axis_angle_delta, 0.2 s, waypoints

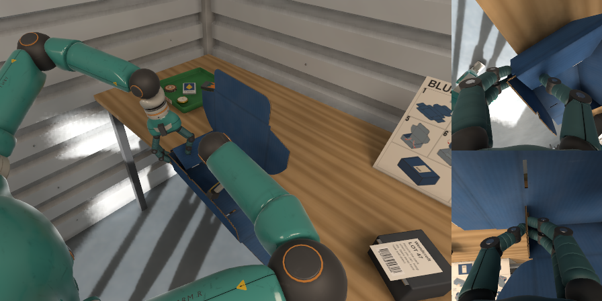R 586 -119 850, 46 -3 -89, 10 99 2, 0, tips 0 -7 145, 12 7 146, -12 7 146. L 524 112 877, 19 -14 -97, 77 -59 23, 44, tips 0 29 144, 12 -32 146, -12 -32 146. Base. Camera 198 -435 1424, 52 55 -65, 73 -69 0

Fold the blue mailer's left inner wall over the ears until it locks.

right position: 0.1 -0.1 -0.7; rotation: -0.42 0.89 -0.15 0.7; thumb: 0.0 2.1 -1.2; index: 0.0 -1.7 -0.8; middle: 0.0 -1.8 -0.9
left position: 0.5 0.0 -0.1; rotation: -0.05 -0.49 -0.87 2.9; gripper: 5.4; thumb: 0.0 0.7 0.2; index: 0.0 -0.3 0.1; middle: 0.0 -0.2 0.1
base: 0.0 0.0 0.0
